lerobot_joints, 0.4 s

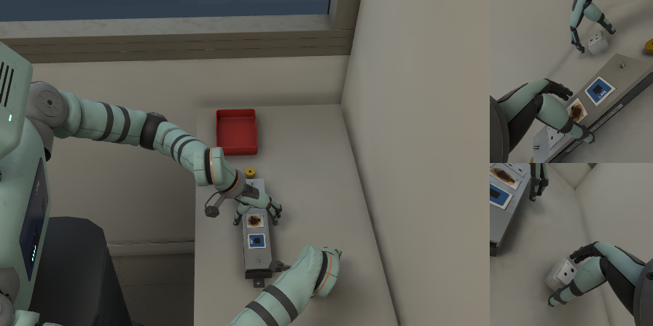R joints 75 26 -47 58 90 -69 1, 655 -32 34, 0 0 -100, 59 81 0, 76, tips 13 -5 105, 18 83 106, 3 84 106. L joints 50 34 -36 113 63 -117 92, 529 115 47, 0 0 -100, -100 2 0, 76, tips 13 5 105, 18 -84 106, 3 -83 105. Torso joints 204. Base. Camera 445 -576 1011, 6 67 -74, 100 -8 1
{"right_j1.pos": 74.7, "right_j2.pos": 25.9, "right_j3.pos": -47.4, "right_j4.pos": 57.6, "right_j5.pos": 90.4, "right_j6.pos": -69.0, "right_j7.pos": 1.2, "right_grip.pos": 95, "right_thumb_x.pos": 12.8, "right_thumb_y.pos": -5.3, "right_thumb_z.pos": 104.7, "right_index_x.pos": 18.1, "right_index_y.pos": 83.3, "right_index_z.pos": 105.5, "right_middle_x.pos": 3.1, "right_middle_y.pos": 83.8, "right_middle_z.pos": 105.5, "left_j1.pos": 49.6, "left_j2.pos": 33.7, "left_j3.pos": -35.6, "left_j4.pos": 112.6, "left_j5.pos": 63.0, "left_j6.pos": -117.0, "left_j7.pos": 92.4, "left_grip.pos": 94, "left_thumb_x.pos": 13.1, "left_thumb_y.pos": 5.2, "left_thumb_z.pos": 104.7, "left_index_x.pos": 18.2, "left_index_y.pos": -83.9, "left_index_z.pos": 105.6, "left_middle_x.pos": 3.3, "left_middle_y.pos": -83.2, "left_middle_z.pos": 105.3, "t1.pos": 204.1, "forward.pos": 0.0, "left.pos": 0.0, "turn_left.pos": 0.0}

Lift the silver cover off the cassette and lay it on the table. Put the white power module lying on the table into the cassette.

{"right_j1.pos": 74.7, "right_j2.pos": 26.0, "right_j3.pos": -47.5, "right_j4.pos": 57.9, "right_j5.pos": 90.3, "right_j6.pos": -69.0, "right_j7.pos": 1.6, "right_grip.pos": 81, "right_thumb_x.pos": 12.8, "right_thumb_y.pos": 2.7, "right_thumb_z.pos": 104.7, "right_index_x.pos": 18.1, "right_index_y.pos": 75.3, "right_index_z.pos": 105.5, "right_middle_x.pos": 3.1, "right_middle_y.pos": 75.8, "right_middle_z.pos": 105.5, "left_j1.pos": 49.6, "left_j2.pos": 33.7, "left_j3.pos": -35.6, "left_j4.pos": 112.5, "left_j5.pos": 63.0, "left_j6.pos": -117.0, "left_j7.pos": 92.4, "left_grip.pos": 81, "left_thumb_x.pos": 13.1, "left_thumb_y.pos": -2.8, "left_thumb_z.pos": 104.7, "left_index_x.pos": 18.2, "left_index_y.pos": -75.9, "left_index_z.pos": 105.6, "left_middle_x.pos": 3.3, "left_middle_y.pos": -75.2, "left_middle_z.pos": 105.3, "t1.pos": 204.1, "forward.pos": -0.2, "left.pos": 0.1, "turn_left.pos": 0.0}
